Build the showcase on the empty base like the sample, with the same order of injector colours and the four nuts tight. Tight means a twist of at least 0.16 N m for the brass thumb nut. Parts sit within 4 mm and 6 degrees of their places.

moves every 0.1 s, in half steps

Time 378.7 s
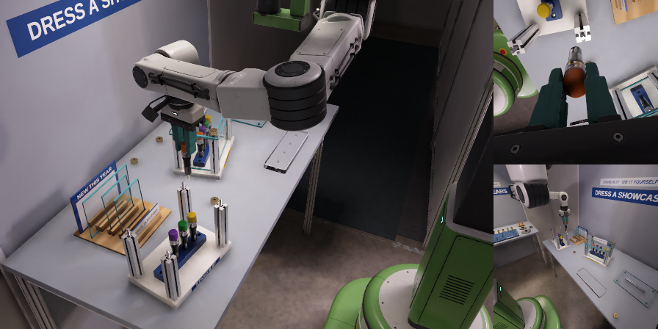C537 R458654462500600500416500554023e516583405

R463496396e534492488
R468502396e532498489
R470508395e529504491
R473520398e523512493
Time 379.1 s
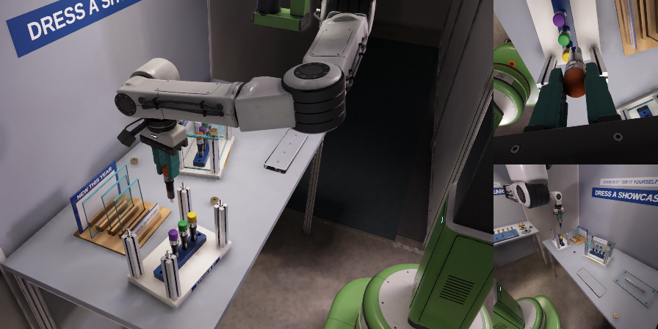C537 R451655439500600501416500554023e523583403

R477538405e514522498
R483562424e507536501
R489586450e498548505
R494602474e494558510
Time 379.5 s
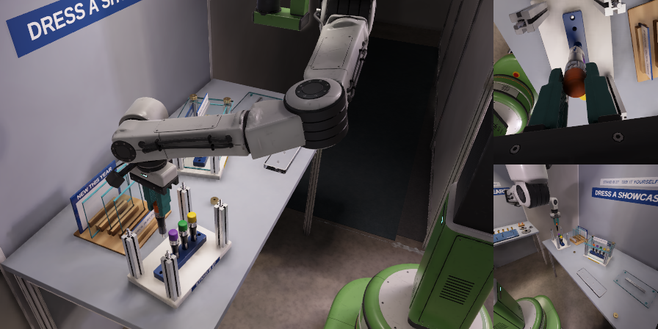C537 R447670425500600501416500554023e525590403

R498606492e491562513
R500596500e489554514
R502576504
R501546502
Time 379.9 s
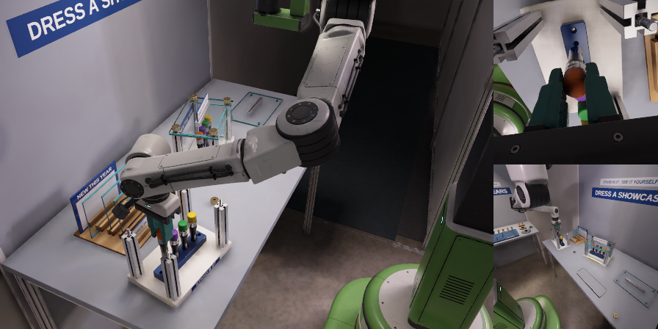C537 R447689424500600500416500554023e523601406

R501518502
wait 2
R500498500
hold
R500500500
R501504502500498500500
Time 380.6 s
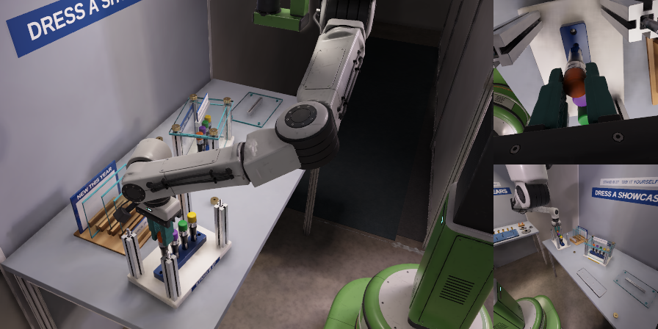C537 R447691424500600500416500554023e523603406

R501508502
R500510500
R500510500
R500510500
